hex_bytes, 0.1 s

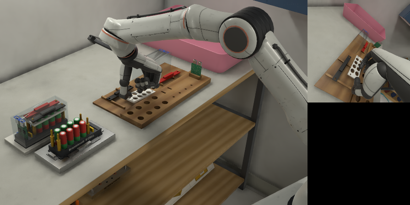R -36 788 1273, -6 100 -7, 63 9 77, 21, tips 23 37 155, 24 96 157, 9 61 106, -14 57 94, -30 55 84. Camera 1604, 2 54 84, 100 -4 0

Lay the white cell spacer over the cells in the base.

8067FC834800800800D9B800800800800800800800800800800800800800800800
